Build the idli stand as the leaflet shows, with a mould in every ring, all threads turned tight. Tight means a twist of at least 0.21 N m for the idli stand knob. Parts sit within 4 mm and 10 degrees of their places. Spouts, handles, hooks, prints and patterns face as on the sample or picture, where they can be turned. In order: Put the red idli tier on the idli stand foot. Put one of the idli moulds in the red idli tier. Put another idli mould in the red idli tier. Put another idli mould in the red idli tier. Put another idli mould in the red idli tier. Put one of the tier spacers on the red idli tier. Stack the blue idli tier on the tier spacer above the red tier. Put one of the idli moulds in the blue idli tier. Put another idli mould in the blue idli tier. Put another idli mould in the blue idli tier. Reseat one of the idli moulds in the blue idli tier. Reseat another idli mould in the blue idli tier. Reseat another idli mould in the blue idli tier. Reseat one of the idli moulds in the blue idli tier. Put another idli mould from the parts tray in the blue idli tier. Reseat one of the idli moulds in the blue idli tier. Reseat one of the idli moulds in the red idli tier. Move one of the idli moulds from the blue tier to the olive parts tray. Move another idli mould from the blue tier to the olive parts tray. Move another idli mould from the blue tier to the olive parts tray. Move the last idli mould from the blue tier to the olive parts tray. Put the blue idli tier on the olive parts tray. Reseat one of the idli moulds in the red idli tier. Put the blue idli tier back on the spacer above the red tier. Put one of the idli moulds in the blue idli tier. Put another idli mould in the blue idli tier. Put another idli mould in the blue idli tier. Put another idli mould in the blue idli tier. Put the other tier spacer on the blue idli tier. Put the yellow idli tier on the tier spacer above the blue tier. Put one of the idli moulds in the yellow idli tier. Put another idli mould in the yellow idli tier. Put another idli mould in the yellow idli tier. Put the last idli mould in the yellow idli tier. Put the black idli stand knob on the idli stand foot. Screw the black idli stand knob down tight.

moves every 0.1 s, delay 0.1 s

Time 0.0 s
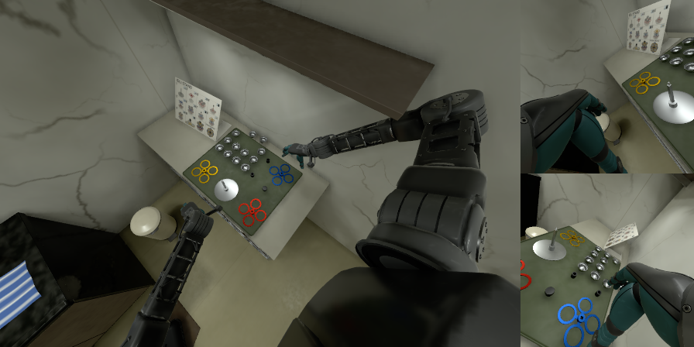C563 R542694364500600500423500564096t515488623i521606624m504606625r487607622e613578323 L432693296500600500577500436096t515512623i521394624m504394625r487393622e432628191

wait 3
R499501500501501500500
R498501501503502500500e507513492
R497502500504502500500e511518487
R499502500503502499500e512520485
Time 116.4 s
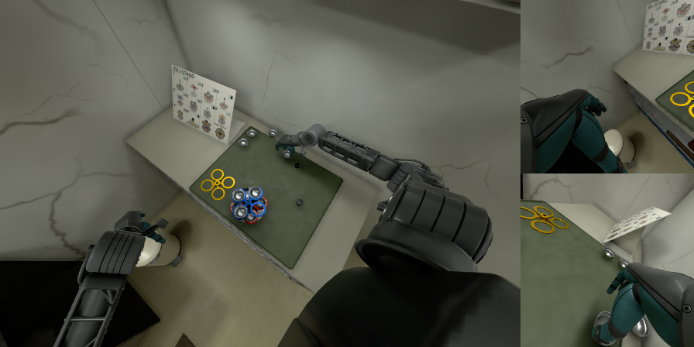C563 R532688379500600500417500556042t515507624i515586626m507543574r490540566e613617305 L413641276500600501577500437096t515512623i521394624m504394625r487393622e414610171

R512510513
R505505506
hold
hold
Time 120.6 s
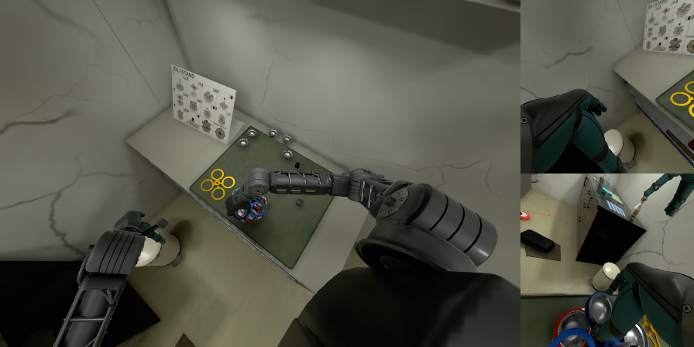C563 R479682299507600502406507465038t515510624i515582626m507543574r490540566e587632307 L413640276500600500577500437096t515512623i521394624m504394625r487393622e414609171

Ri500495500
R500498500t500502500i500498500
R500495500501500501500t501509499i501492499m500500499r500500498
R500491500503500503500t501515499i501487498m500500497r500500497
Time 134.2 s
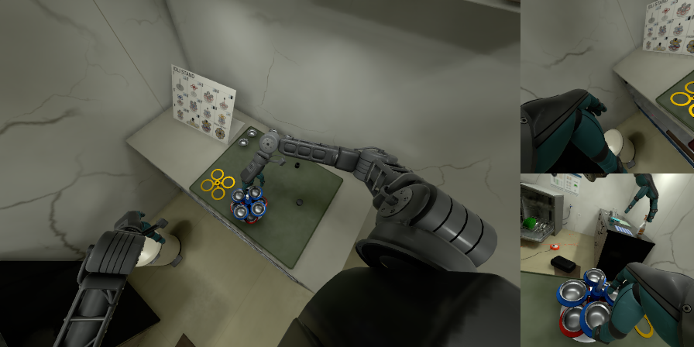C563 R493675322509597477415495447043t515507624i515586625m506544574r490540566e591620319 L413640276500600500577500437096t515512623i521394624m504394625r487393622e414609171

R500513499
R500516499
R500514499t500504500i500495500
R500510500
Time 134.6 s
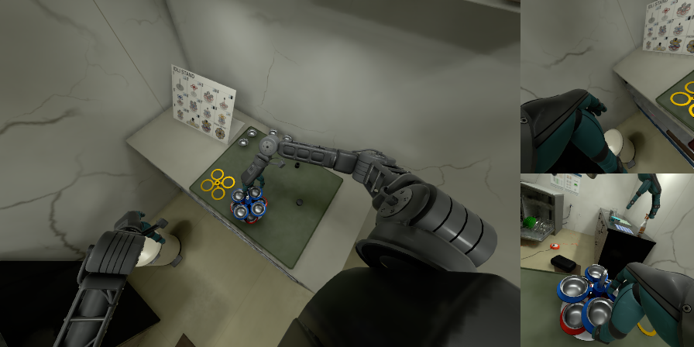C563 R493680322509597477415495447042t515507624i515586625m506544574r490540566e590621318 L413640276500600500577500437096t515512623i521394624m504394625r487393622e414609171

R500506500t500504500
R500503500t500504500i500495500
Rt500499500i500495500
Ri500495500
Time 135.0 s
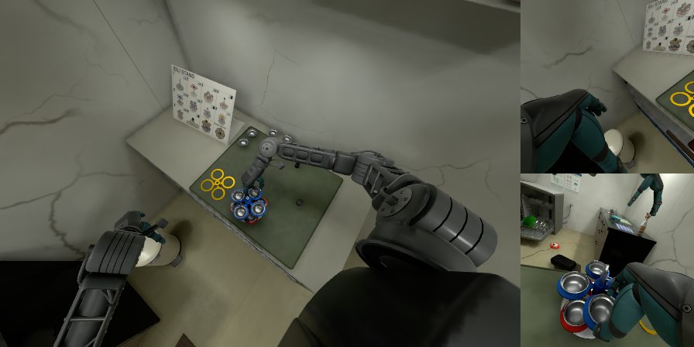C563 R493682322509597477415495447036t515511624i515579625m506544574r490540566e590622318 L413640276500600500577500437096t515512623i521394624m504394625r487393622e414609171

R500499500t501503500i501497500
R500495500499500499500t500511499i501493499m500500498r500500499
R500489500498500497500t501517498i502488498m500500497r500500497
R499483500496500494500t500517498i501485497m500500497
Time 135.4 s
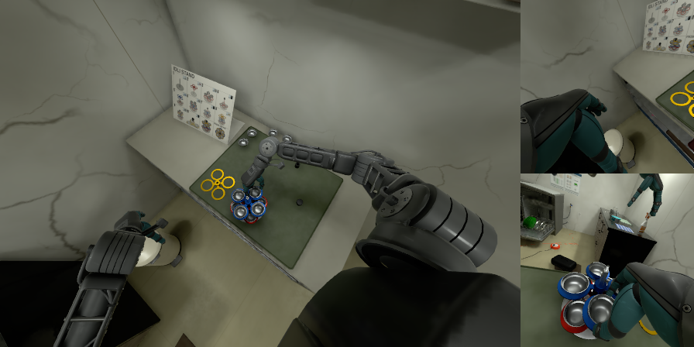C563 R494681322510597476415496447034t515512624i515577625m506544573r490540565e590622318 L413640276500600500577500437096t515512623i521394624m504394625r487393622e414609171

R498481500495500492500t501518498i502483497m500500497r500500497
R498487501496500494500m500500497r500500497
R499495500m500500497
Rm500500497r500500497
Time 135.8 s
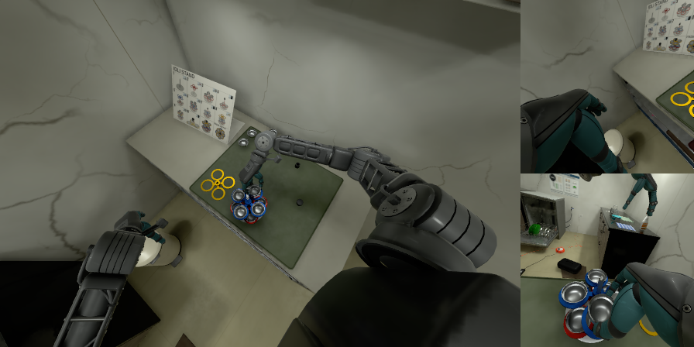C563 R493675322518594471415500448033t515513624i516577625m506544569r490540561e587621320 L413640276500600501577500437096t515512623i521394624m504394625r487393622e414609171

hold
Ri501483497m500500497r500501497
R500504500
R501512500501500501500m500500497
